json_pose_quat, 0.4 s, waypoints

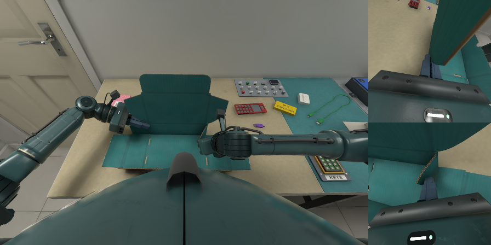R 401 -79 40, 53 23 -81, 36 -93 -4, 0. L 462 145 61, -2 -90 -45, -100 0 5, 2. Base. Head 0 52. Camera 103 0 536, 62 0 -79, 0 -100 0
{"right": {"position": [0.401, -0.079, 0.040], "rotation": [0.072, -0.938, -0.166, -0.296], "gripper": 0.000}, "left": {"position": [0.462, 0.145, 0.061], "rotation": [0.388, 0.610, -0.592, 0.356], "gripper": 0.002}, "base": [0.000, 0.000, 0.000], "head": [0.001, 0.908]}

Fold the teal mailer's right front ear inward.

{"right": {"position": [0.376, -0.152, 0.055], "rotation": [0.142, -0.871, -0.386, -0.269]}, "left": {"position": [0.461, 0.144, 0.052], "rotation": [0.379, 0.618, -0.594, 0.348], "gripper": 0.001}, "head": [0.002, 0.908]}
